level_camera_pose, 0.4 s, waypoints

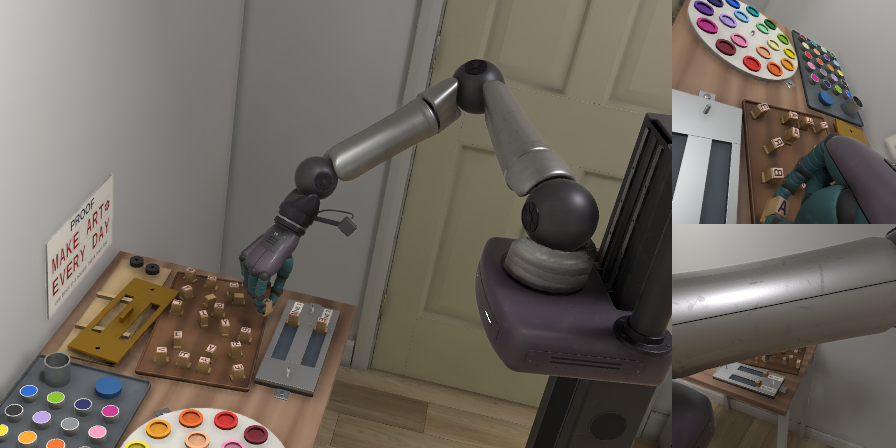R 12 942 1301, 1 100 1, -63 1 -77, 4, tips 15 33 124, 15 60 126, 7 44 66, -10 41 59, -21 40 53. Base. Camera 1005, 7 51 86, 99 -14 0
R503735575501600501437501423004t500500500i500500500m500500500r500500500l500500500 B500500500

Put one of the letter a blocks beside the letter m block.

R507736575500600500415500448000t501508498i501492498m500501498r499501499
